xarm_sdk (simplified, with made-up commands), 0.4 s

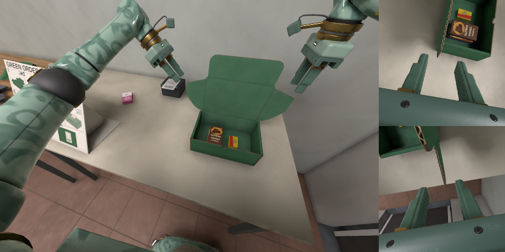R 616 -238 262, -1 1 -100, 100 -6 -1, 40. L 643 153 237, -5 -64 -77, -100 5 3, 40. Base. Head 12 48. Camera 200 17 466, 65 14 -74, 21 -98 0
right.set_servo_cartesian([616.4, -237.8, 262.1, -179.5, -0.5, 86.3])
right.set_gripper_position(308)
left.set_servo_cartesian([643.1, 153.4, 236.5, 178.0, -39.8, -91.4])
left.set_gripper_position(308)
base.move(0.0, 0.0, 0.0)
head.move(12.0, 48.0)

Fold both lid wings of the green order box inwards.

right.set_servo_cartesian([616.2, -238.1, 262.2, -179.5, -0.5, 86.3])
left.set_servo_cartesian([645.5, 150.8, 228.7, 179.6, -40.5, -93.9])
base.move(-0.1, 0.0, 0.0)
